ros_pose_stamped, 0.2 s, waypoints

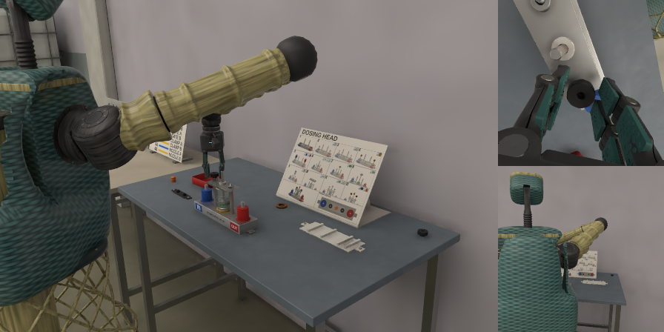R 596 -177 169, -1 -1 -100, -45 90 0, 38. Base. Camera -678 -1042 668, 83 47 -30, 48 -88 -4
pose: {position: {x: 0.5963, y: -0.1772, z: 0.1690}, orientation: {x: 0.229, y: -0.973, z: 0.002, w: 0.005}}
gripper: {position: 0.0382}
base: {forward: 0.0000, left: 0.0000, turn_left: 0.000}

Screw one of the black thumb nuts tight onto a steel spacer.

pose: {position: {x: 0.5968, y: -0.1766, z: 0.1698}, orientation: {x: 0.284, y: -0.959, z: 0.002, w: 0.005}}
